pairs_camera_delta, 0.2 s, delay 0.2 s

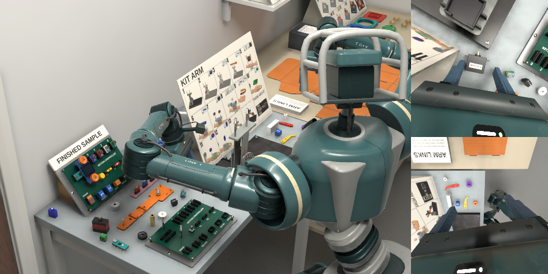R 365 -149 2005, 0 84 55, 94 19 -29, 110. L -44 110 1869, 36 83 42, -29 53 -80, 65. Base. Camera 1935, 0 -84 -54

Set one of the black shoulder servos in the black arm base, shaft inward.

R: position x=+0 y=+0 z=+0 rotation rx=-0.1 ry=-0.1 rz=+0.0 | L: position x=+0 y=+5 z=+3 rotation rx=+0.0 ry=+0.0 rz=+0.1 | base forward=+0 left=+0 turn_left=+0.0
